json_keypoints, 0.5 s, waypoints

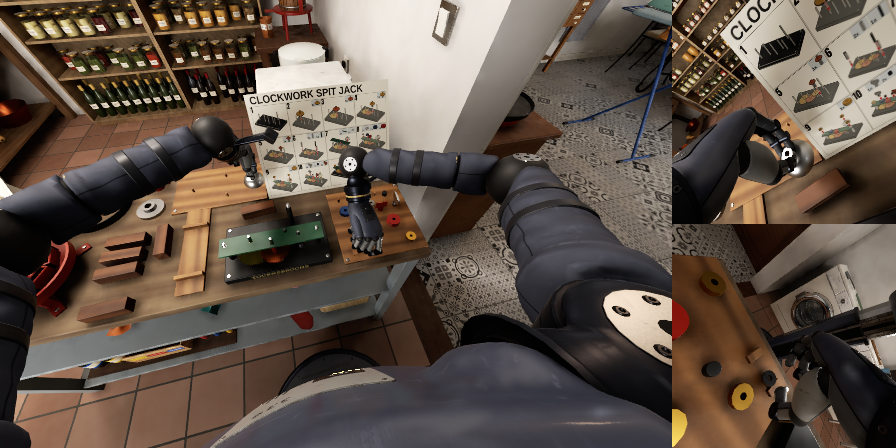R 401 -171 856, -8 27 -96, -96 -29 -1, 19, tips 17 23 107, 17 70 108, 6 44 75, -10 40 66, -21 39 60. L 663 68 950, 4 0 -100, -100 6 -4, 8, tips 16 -36 124, 24 -59 125, 5 -58 125, -10 -41 57, -22 -41 52. Base. Camera 120 -20 1403, 55 -16 -82, -28 -96 0
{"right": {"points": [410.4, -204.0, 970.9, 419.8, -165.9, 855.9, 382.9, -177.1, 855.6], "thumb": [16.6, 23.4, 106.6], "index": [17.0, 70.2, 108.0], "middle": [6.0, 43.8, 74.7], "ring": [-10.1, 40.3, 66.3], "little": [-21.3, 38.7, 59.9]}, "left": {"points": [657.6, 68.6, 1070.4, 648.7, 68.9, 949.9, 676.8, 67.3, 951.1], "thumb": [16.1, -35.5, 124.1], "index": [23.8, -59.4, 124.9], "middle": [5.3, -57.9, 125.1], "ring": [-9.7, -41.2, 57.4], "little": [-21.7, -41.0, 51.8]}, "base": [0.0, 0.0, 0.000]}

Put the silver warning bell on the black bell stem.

{"right": {"points": [410.6, -204.0, 971.8, 420.1, -165.9, 856.7, 383.2, -177.1, 856.4], "thumb": [16.7, 23.4, 106.6], "index": [16.7, 70.2, 108.1], "middle": [6.0, 43.3, 74.4], "ring": [-10.4, 40.3, 66.2], "little": [-20.9, 39.5, 59.0]}, "left": {"points": [566.3, 10.1, 1108.5, 560.0, 10.7, 988.3, 579.9, 9.3, 988.9], "thumb": [15.9, -50.2, 119.0], "index": [22.5, -52.4, 122.4], "middle": [5.3, -50.2, 121.4], "ring": [-9.8, -42.2, 56.2], "little": [-21.5, -41.3, 51.3]}}
